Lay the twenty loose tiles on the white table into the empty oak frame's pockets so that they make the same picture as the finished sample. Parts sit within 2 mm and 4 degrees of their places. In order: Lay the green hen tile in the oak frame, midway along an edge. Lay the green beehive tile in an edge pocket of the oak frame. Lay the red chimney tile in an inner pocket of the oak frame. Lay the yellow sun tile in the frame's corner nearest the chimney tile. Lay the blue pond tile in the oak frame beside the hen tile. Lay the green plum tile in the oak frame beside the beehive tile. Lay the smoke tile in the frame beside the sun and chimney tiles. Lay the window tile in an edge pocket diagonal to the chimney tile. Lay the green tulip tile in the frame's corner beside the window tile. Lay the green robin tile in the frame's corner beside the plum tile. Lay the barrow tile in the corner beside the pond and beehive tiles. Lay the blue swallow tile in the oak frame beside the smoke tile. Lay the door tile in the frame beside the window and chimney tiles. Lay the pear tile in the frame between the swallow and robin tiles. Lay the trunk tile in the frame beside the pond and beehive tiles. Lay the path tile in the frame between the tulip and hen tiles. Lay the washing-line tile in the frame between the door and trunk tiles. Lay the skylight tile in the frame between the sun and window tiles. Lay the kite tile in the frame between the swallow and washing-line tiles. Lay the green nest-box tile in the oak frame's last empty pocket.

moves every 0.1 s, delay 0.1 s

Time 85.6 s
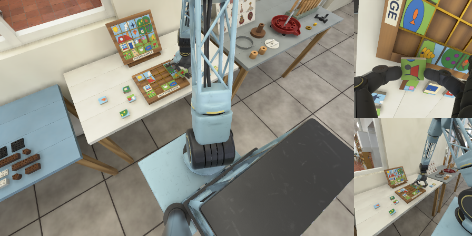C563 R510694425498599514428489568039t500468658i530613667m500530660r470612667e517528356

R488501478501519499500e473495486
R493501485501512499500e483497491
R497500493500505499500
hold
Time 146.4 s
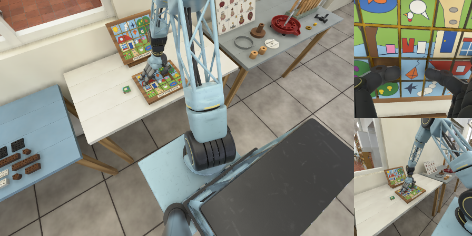C563 R470700426492600498415492448046t500464658i530618662m500534661r470614666e503538366

R499496500i500505496r500505496
R499493500500501500500r500505495
R497490499500503500500
R492489496500508500500r500504496
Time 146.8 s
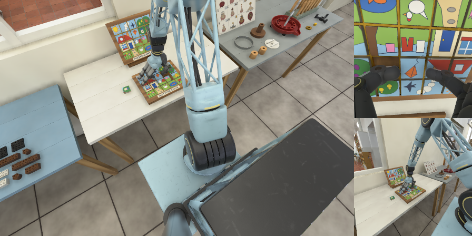C563 R470698426492600498415492449047t500464658i530625657m500534661r470621661e503537364

R480490490499518499500r500503497e477493484
R470493485499528499500r500503497
R463495482500533499500
R464496482500534498500r500503497
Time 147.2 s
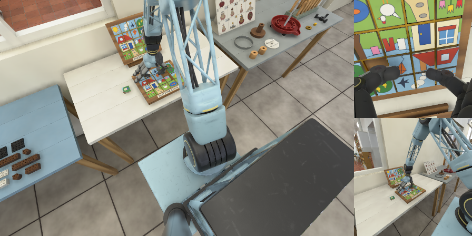C563 R462695423492600499405492471047t500464658i530625657m500534661r470619662e496534359

R465498482499533498500r500506495
R464500483499533499500
R464501483499533499500r500505496
R463502482499533499500r500503497
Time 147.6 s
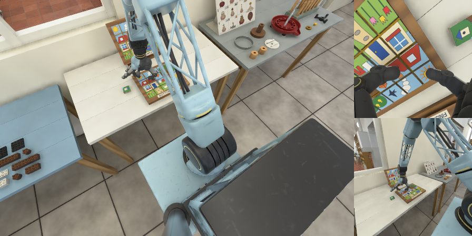C563 R445694415494600503404493526047t500464658i530625657m500534661r470623659e476534347

R463503481499534499500e459507473
R463504481499535499500e458509472
R461505481499536499500e459512472
R463507483500533500500e463513474
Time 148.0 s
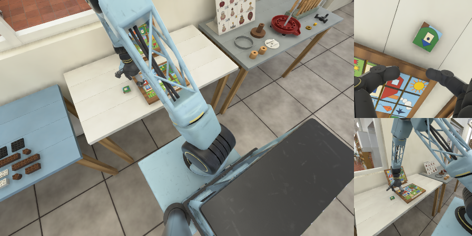C563 R432695408496600503424495565047t500464658i530625657m500534661r470624657e463537339

R472507487500525500500
R483505492500516500500
R493502497500507500500
hold
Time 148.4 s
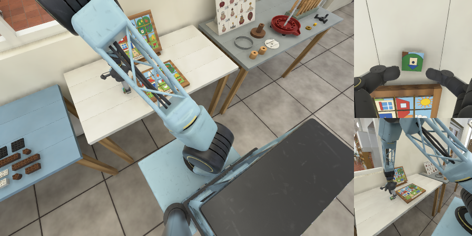C563 R419697403498600504456495590047t500464658i530625657m500534661r470625657e450542330

R500500499
hold
hold
R500506500
